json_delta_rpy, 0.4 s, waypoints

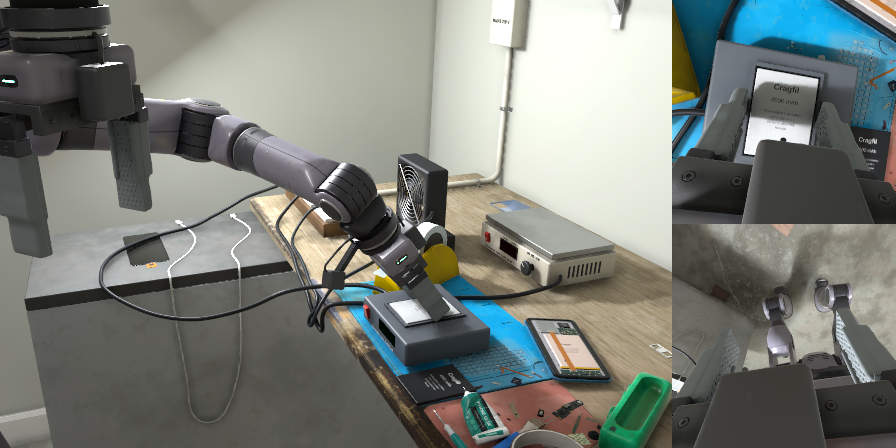R 398 66 326, 0 0 -100, 0 -100 0, 94. L 530 531 65, 41 40 -82, 70 -71 1, 67. Camera 769 -274 497, -40 84 -36, 90 43 0

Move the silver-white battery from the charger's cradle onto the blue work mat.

{"right": {"position": {"x": 0.6, "y": 0.6, "z": -0.2}, "rotation": {"roll": 0.0, "pitch": 0.1, "yaw": 0.0}}, "left": {"position": {"x": 1.1, "y": -1.2, "z": -4.5}, "rotation": {"roll": -0.4, "pitch": 0.2, "yaw": 0.0}, "grip": 0.67}}
